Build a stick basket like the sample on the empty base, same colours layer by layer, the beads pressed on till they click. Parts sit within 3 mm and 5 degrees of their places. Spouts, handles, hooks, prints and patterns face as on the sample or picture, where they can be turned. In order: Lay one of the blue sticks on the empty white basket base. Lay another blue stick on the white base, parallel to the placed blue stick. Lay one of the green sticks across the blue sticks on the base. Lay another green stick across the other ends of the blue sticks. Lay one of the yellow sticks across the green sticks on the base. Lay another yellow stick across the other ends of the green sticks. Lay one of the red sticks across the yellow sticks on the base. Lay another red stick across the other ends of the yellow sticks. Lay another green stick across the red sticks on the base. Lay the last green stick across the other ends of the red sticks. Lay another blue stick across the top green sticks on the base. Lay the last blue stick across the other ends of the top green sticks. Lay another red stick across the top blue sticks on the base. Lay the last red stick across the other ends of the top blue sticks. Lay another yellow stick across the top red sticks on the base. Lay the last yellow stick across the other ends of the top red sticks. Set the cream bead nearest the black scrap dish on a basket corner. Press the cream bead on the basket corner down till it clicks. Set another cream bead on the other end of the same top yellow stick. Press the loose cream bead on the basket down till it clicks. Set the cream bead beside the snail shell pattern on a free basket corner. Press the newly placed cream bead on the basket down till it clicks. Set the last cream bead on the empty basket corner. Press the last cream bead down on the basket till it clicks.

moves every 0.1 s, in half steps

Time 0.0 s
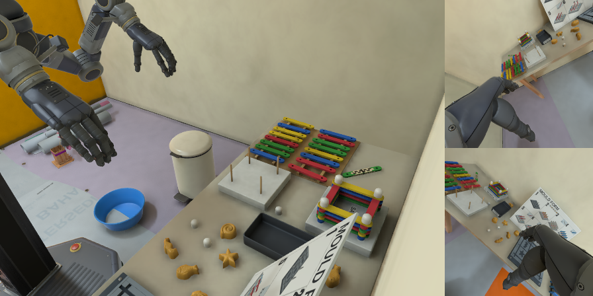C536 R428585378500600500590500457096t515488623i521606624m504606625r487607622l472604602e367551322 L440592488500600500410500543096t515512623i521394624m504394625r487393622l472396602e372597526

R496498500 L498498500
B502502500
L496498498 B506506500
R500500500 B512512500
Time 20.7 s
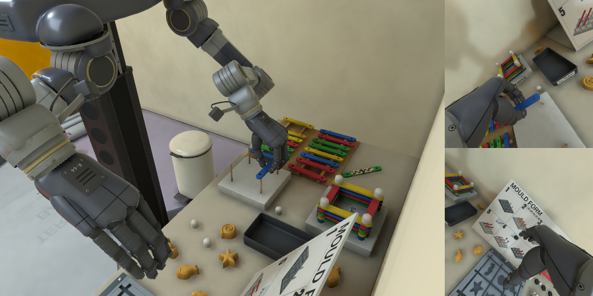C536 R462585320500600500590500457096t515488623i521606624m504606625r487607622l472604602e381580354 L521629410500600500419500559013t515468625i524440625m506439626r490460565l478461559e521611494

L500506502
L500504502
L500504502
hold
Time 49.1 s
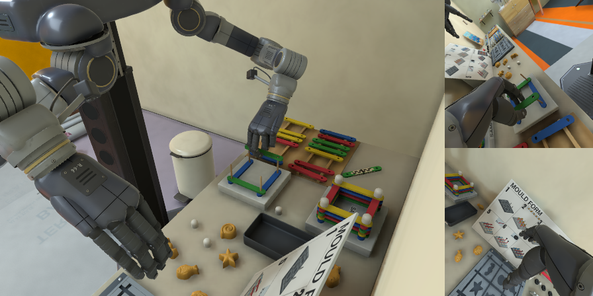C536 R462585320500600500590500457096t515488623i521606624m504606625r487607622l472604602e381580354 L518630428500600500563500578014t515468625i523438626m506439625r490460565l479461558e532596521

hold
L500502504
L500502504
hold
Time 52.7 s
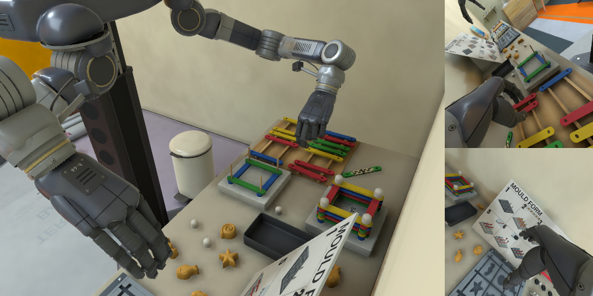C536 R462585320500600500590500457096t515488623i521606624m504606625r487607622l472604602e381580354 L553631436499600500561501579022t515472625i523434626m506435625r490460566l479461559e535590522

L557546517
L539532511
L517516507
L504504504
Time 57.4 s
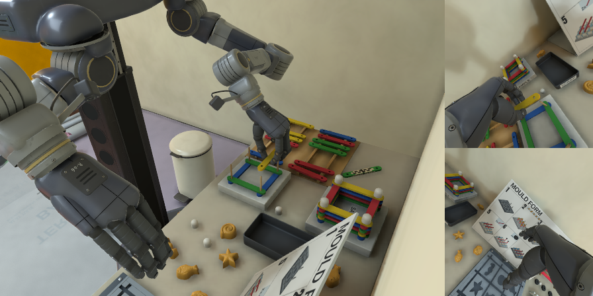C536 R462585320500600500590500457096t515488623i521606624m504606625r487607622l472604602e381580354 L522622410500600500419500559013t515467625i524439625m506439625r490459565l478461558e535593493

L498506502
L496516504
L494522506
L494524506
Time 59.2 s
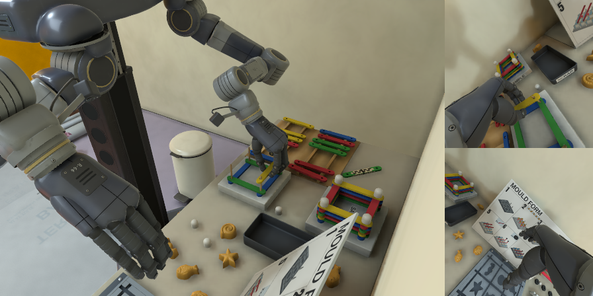C536 R462585320500600500590500457096t515488623i521606624m504606625r487607622l472604602e381580354 L521634410500600500419500559013t515467625i524439625m506439625r490459565l478461558e532598496

L502534502
L500532504
L498524504
L498512502
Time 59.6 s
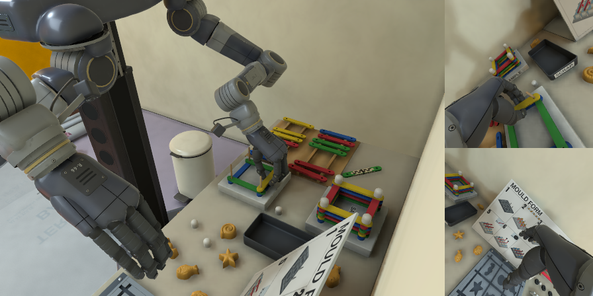C536 R462585320500600500590500457096t515488623i521606624m504606625r487607622l472604602e381580354 L521640410500600500419500559013t515467625i524439625m506439625r490459565l478461558e530601498

hold
hold
hold
Lt501499500i500501500
Lt501500500i500501500m500501500
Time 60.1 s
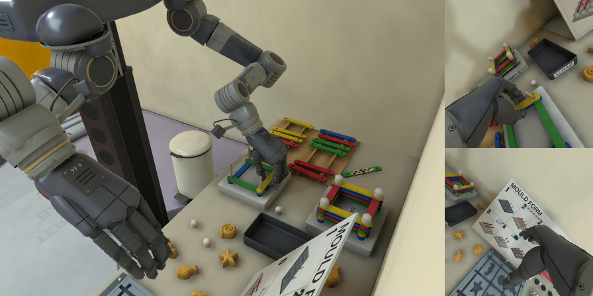C536 R462585320500600500590500457096t515488623i521606624m504606625r487607622l472604602e381580354 L521641410500600500419500559013t515468625i524439625m506439625r490459565l478461558e530601498

Lt500502500i500498500m500498500
Lt500503500i500497500m500497500
Lt500503500i500496500m500496500
Li500498500m500498500
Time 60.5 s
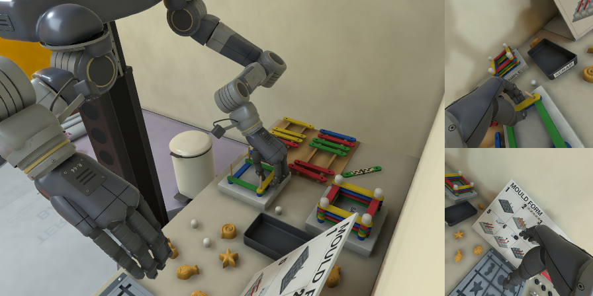C536 R462585320500600500590500457096t515488623i521606624m504606625r487607622l472604602e381580354 L521641410500600500419500559019t515471625i524436626m506436625r490459565l478461558e530601498

Lr500500501l500500501
hold
L500488502
L500470502
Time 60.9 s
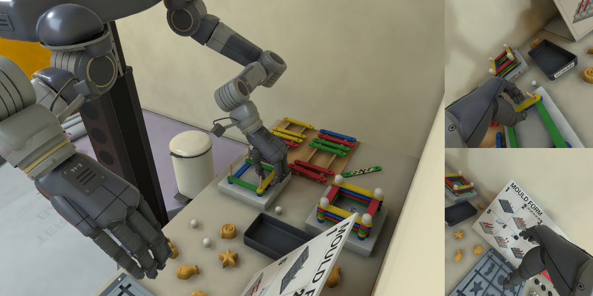C536 R462585320500600500590500457096t515488623i521606624m504606625r487607622l472604602e381580354 L521640410500600500419500559021t515471625i524436626m506436625r490459566l478461559e530601498

L500448504500502500500t500499500e515476489
L500428504500504500500e521466486
L505424518500512500500e521468510
L516440545500524500500t500500499e518476556
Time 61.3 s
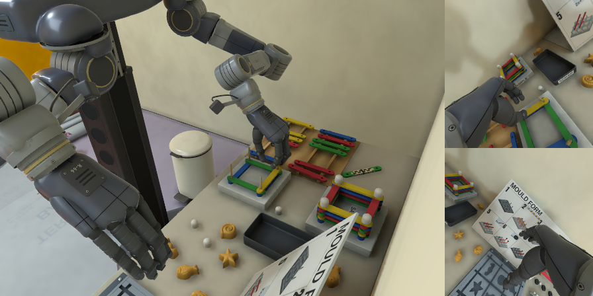C536 R462585320500600500590500457096t515488623i521606624m504606625r487607622l472604602e381580354 L522625412500600500424500565020t515471625i524436626m506436625r490459566l478461559e534595497

L527462570500536500500e508486601
L532486583500548500500e494494632
L533500587500556502500e477492643
L533502589502560502500
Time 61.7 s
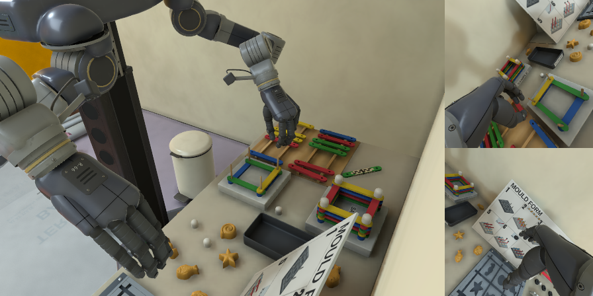C536 R462585320500600500590500457096t515488623i521606624m504606625r487607622l472604602e381580354 L529622430499600500453500588020t515471624i524436626m506436625r490459566l478461559e534592524

L533500589502564500500
L533502587500566500500
L533506587500568500500
L533510587500568500500
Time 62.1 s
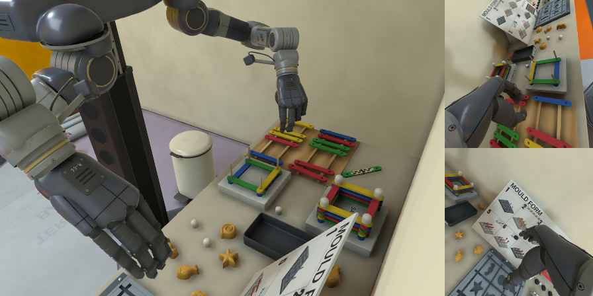C536 R462585320500600500590500457096t515488623i521606624m504606625r487607622l472604602e381580354 L537623449500600501500499600020t515471624i524436626m506436625r490459566l478461559e524588547

L533516585500568500500
L532522583500566500500
L530526583500560500500
L530528581500554500500e498492506
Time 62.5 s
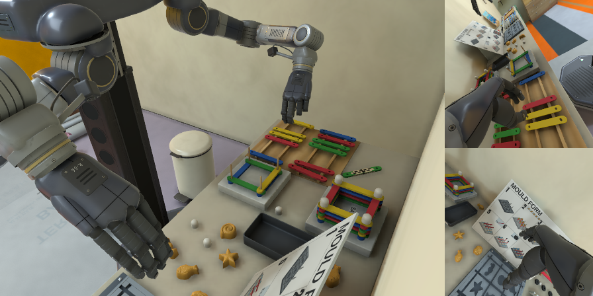C536 R462585320500600500590500457096t515488623i521606624m504606625r487607622l472604602e381580354 L545628467500600500545500589020t515471624i524436626m506436625r490459566l478461559e520588552

L530528581500546500500e499488508
L532528583500534500500e497492508
L530530581502522500500e491498509
L528536576502510500500e487502511
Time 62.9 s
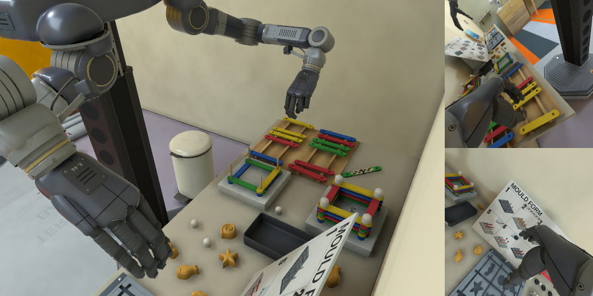C536 R462585320500600500590500457096t515488623i521606624m504606625r487607622l472604602e381580354 L552635484500600500564500577020t515471624i524436626m506436625r490459566l478461559e518587554

L521544560e485508509
L511548535e490514501
L505540514e494514496
L502528504e498510496
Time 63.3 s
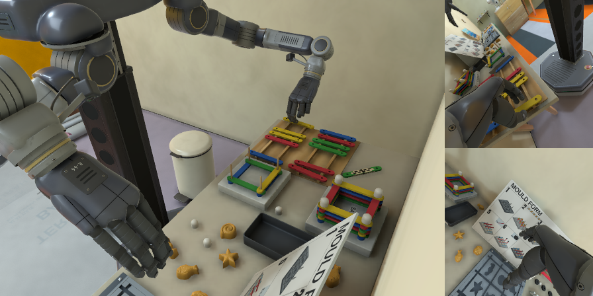C536 R462585320500600500590500457096t515488623i521606624m504606625r487607622l472604602e381580354 L555643491499600500564501577020t515471624i524436626m506436625r490459566l478461559e516589555

L500520500
L498514500
L498508502
hold
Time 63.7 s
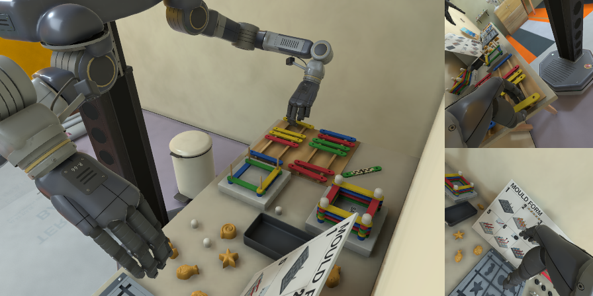C536 R462585320500600500590500457096t515488623i521606624m504606625r487607622l472604602e381580354 L555647491500600500564500577020t515471624i524436626m506436625r490459566l478461559e515591555

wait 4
L498498498
hold
hold
hold
Lt500496500i500506500m500505500
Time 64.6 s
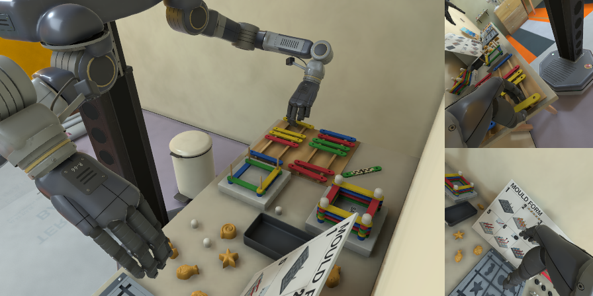C536 R462585320500600500590500457096t515488623i521606624m504606625r487607622l472604602e381580354 L555647490500600500564500577020t515471624i524436626m506436625r490459566l478461559e516591555

hold
Li500506500m500505500
Lt500501500i500501500
Lt500499499i499501499m500500499l501500500
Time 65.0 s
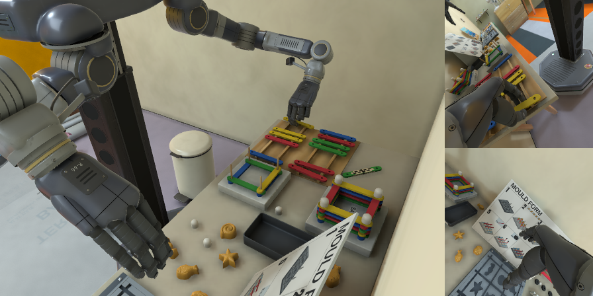C536 R462585320500600500590500457096t515488623i521606624m504606625r487607622l472604602e381580354 L555647490500600500564500577014t515469624i524441626m506440626r490459566l478461559e516591555

Lr500500499l501500499
L498488500t500498500
L496468498i500501500
L487450485500496500500m500501500
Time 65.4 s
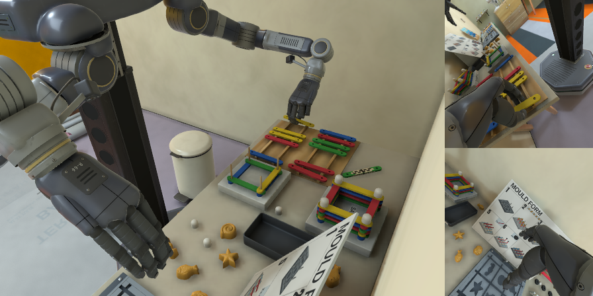C536 R462585320500600500590500457096t515488623i521606624m504606625r487607622l472604602e381580354 L555644490500600500564500577014t515469624i523440625m506439625r490459565l479461558e516590555

L471440464500486500500e495486514
L456442446500472500500e487492515
L449450436500460500500e479504514
L445456429498452500500e477510512
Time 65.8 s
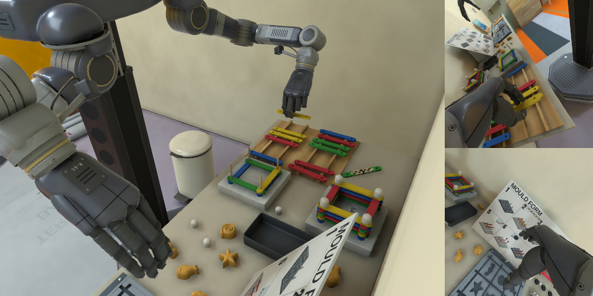C536 R462585320500600500590500457096t515488623i521606624m504606625r487607622l472604602e381580354 L547632479500600501548499588014t515469624i524441626m506440625r490459565l479461558e513588558

L446460428498444500500e481508511
L445462429500438500500
L445462431500436500500
L443464429500436500500e518512479
